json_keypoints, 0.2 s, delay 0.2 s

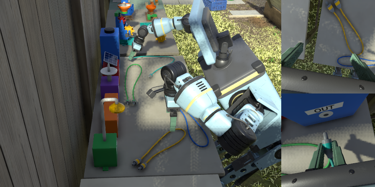R 585 -627 856, 43 0 -90, 1 -100 1, 19. L 431 336 1055, 0 0 -100, 0 -100 0, 110. Base. Camera 582 1313 1802, -3 -84 -54, -100 4 0
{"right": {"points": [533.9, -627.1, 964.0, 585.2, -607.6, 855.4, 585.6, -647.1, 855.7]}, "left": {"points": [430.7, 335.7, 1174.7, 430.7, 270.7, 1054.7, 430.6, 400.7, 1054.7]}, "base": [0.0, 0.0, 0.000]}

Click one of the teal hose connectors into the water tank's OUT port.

{"right": {"points": [541.6, -626.9, 957.2, 593.0, -617.6, 848.7, 592.9, -638.0, 848.9]}, "left": {"points": [430.3, 335.4, 1174.6, 430.3, 270.4, 1054.6, 430.2, 400.4, 1054.6]}}
